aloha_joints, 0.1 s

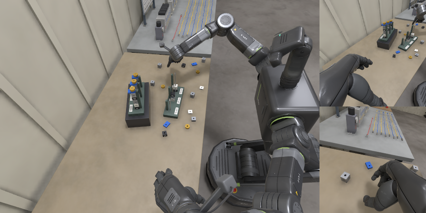R joints 128 37 -128 86 -103 94 -24, 603 -368 85, 40 -11 -91, -27 -96 0, 27, tips 15 18 124, 15 76 125, 7 43 74, -10 41 66, -21 39 60. L joints 133 63 -76 45 116 -115 -17, 436 484 334, -22 -37 -90, -87 50 0, 96, tips 15 12 123, 21 -106 124, 4 -106 125, -13 -107 122, -28 -104 102. Torso joints 190. Base. Camera 432 637 871, 17 -61 -77, -98 -18 -8
[2.320, 1.093, -1.328, 0.785, 2.019, -2.015, -0.302, 1.00, 0.015, 0.012, 0.123, 0.021, -0.106, 0.124, 0.004, -0.106, 0.125, -0.013, -0.107, 0.122, -0.028, -0.104, 0.102, 2.236, 0.644, -2.242, 1.506, -1.804, 1.635, -0.417, 0.28, 0.015, 0.018, 0.124, 0.015, 0.076, 0.125, 0.007, 0.043, 0.074, -0.010, 0.041, 0.066, -0.021, 0.039, 0.060, 0.190, 0.000, 0.000, 0.000]

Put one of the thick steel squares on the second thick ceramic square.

[2.314, 1.093, -1.320, 0.786, 2.016, -2.016, -0.302, 1.00, 0.015, 0.012, 0.123, 0.021, -0.106, 0.124, 0.004, -0.106, 0.125, -0.013, -0.107, 0.122, -0.028, -0.104, 0.102, 2.112, 0.603, -2.185, 1.273, -1.858, 1.595, -0.516, 0.28, 0.015, 0.017, 0.124, 0.015, 0.076, 0.125, 0.007, 0.043, 0.074, -0.010, 0.041, 0.066, -0.021, 0.039, 0.060, 0.191, 0.000, 0.000, 0.000]
